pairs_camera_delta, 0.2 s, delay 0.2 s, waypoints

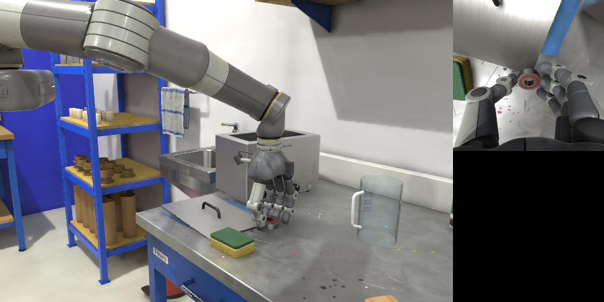R 107 165 952, 2 97 24, 63 -20 75, 44, tips 0 -34 177, 30 29 178, 0 33 179, -30 30 178. Camera 1179, 0 -98 -22

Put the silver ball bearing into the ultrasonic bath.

position x=+0 y=+0 z=+0 grip=-16 thumb thumb_x=+0 thumb_y=+19 thumb_z=-6 index index_x=+0 index_y=-7 index_z=-3 middle middle_x=+0 middle_y=-14 middle_z=-4 ring ring_x=+0 ring_y=-8 ring_z=-3
